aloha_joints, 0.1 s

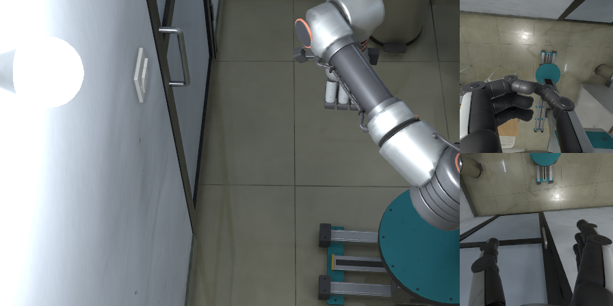R joints 118 25 -99 66 -68 103 131, 599 -156 1406, 0 0 -100, 0 100 0, 126, tips 0 -75 145, 23 74 147, 0 74 147, -23 74 147. L joints 128 52 -104 110 -65 96 -34, 430 241 1368, 4 0 -100, -1 -100 0, 0, tips 0 0 144, 23 -11 109, 0 -13 109, -23 -11 109. Torso joints 877. Camera 522 1107 2553, 8 -52 -85, -100 -8 -4
[2.226, 0.906, -1.807, 1.917, -1.129, 1.684, -0.588, 0.00, 0.000, 0.000, 0.144, 0.023, -0.011, 0.109, 0.000, -0.013, 0.109, -0.023, -0.011, 0.109, 2.059, 0.445, -1.735, 1.154, -1.187, 1.793, 2.288, 1.00, 0.000, -0.075, 0.145, 0.023, 0.074, 0.147, 0.000, 0.074, 0.147, -0.023, 0.074, 0.147, 0.877]

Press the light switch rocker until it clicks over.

[2.183, 0.870, -1.797, 1.897, -1.254, 1.582, -0.602, 0.00, 0.000, 0.001, 0.145, 0.023, -0.010, 0.109, 0.000, -0.012, 0.109, -0.023, -0.010, 0.109, 2.058, 0.444, -1.736, 1.152, -1.188, 1.793, 2.286, 1.00, 0.000, -0.075, 0.145, 0.023, 0.074, 0.147, 0.000, 0.074, 0.147, -0.023, 0.074, 0.147, 0.877]
